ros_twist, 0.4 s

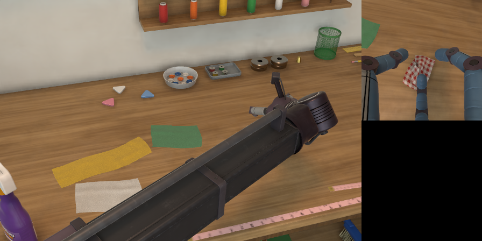R 959 -125 930, 59 54 -60, 50 -83 -26, 47, tips 0 -32 147, 27 16 146, -28 16 146. Camera 84 -362 1580, 69 39 -60, 49 -87 0

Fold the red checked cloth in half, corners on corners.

twist: {linear: {x: 0.004, y: 0.001, z: -0.067}, angular: {x: -0.88, y: -0.23, z: 0.46}}
gripper: {position: 0.048}
thumb: {thumb_x: 0.000, thumb_y: 0.000, thumb_z: 0.000}
index: {index_x: 0.000, index_y: 0.000, index_z: 0.000}
middle: {middle_x: 0.000, middle_y: 0.000, middle_z: 0.000}
